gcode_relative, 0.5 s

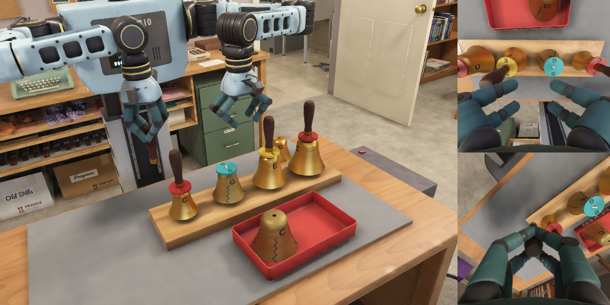R 363 -57 250, 1 1 -100, 60 80 1, 0, tips 20 -3 129, 19 6 130, -19 4 130, -19 -5 130. L 422 154 239, -1 0 -100, 0 -100 0, 41, tips 19 29 113, 19 -29 113, -19 -28 113, -19 29 113. Base. Camera 1104 -212 599, -79 37 -49, 46 88 -6

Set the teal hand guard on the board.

T1 G91 G1 X-3.8 Y-101.7 Z-0.4 A0.0 B0.2 C-7.5 S0.4
T2 G91 G1 X5.9 Y-38.1 Z-61.2 A0.4 B-0.1 C0.0 S40.9
